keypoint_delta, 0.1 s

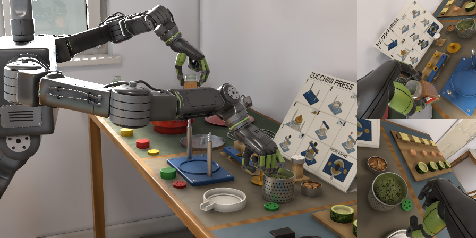R 212 528 1357, 0 100 1, 85 0 -53, 23, tips 16 21 108, 17 74 106, 6 43 73, -10 40 66, -21 39 60. L 38 353 1725, 0 100 -1, -99 0 10, 38, tips 15 -20 124, 24 -73 125, 7 -73 125, -11 -43 56, -22 -42 51. Base. Camera 611, 0 27 96, 100 1 0

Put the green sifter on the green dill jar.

R518537487498500506505499493t500495499i499504501m500500501r500500501l500500501 L515497502517501502487500502t502480495i499510498m499510497r500500501l500500500 B500500500
